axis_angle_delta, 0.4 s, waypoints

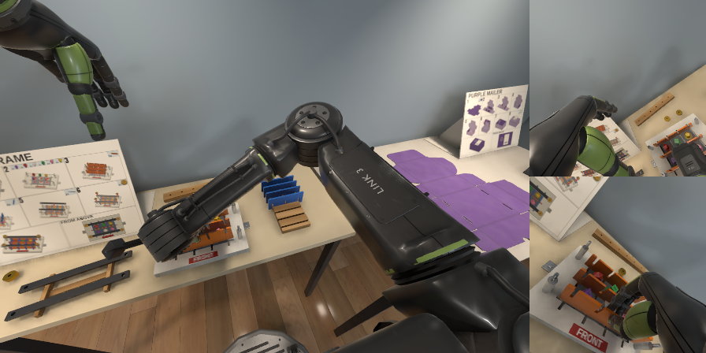R 407 77 87, 3 -8 -100, 100 -2 3, 0, tips 15 39 124, 24 54 126, 6 55 125, -10 42 56, -22 42 51. L 443 129 424, 0 0 -100, -100 0 0, 96, tips 15 12 123, 21 -106 124, 4 -106 125, -13 -107 122, -28 -104 102. Base. Camera 102 -22 549, 70 -22 -68, -29 -96 0

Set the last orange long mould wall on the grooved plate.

right position: 0.0 0.0 -0.6; gripper: 0.0; thumb: 0.1 1.1 -0.3; index: -0.2 -0.8 -0.3; middle: 0.0 -0.6 -0.3; ring: 0.0 0.1 -0.1; little: 0.1 -0.1 0.1
left position: 0.0 0.0 0.0; rotation: 0.97 -0.19 -0.17 0.1
base: 0.0 0.0 0.0
